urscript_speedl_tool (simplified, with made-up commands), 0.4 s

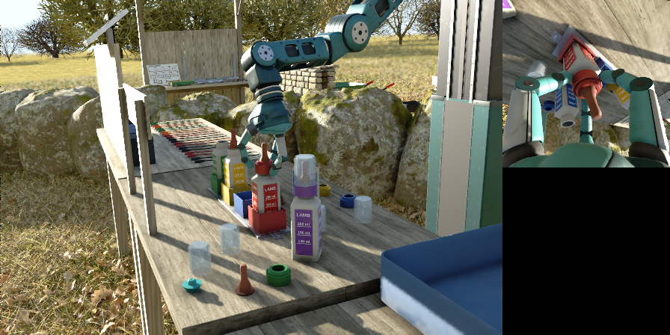R 20 285 1086, -14 97 22, -51 -26 82, 51, tips 0 -34 151, 30 17 151, -29 17 151. Base. Camera 1250, -1 26 97, 100 5 0

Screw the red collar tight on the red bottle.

speedl(in_tool([-0.003, -0.001, 0.001, 0.00, 0.35, -1.36]), a=5)
rq_move(159)
set_thumb([0.000, -0.004, 0.003])
set_index([0.007, 0.004, 0.001])
set_middle([-0.006, 0.003, 0.002])
set_base([0.000, 0.000, 0.000])
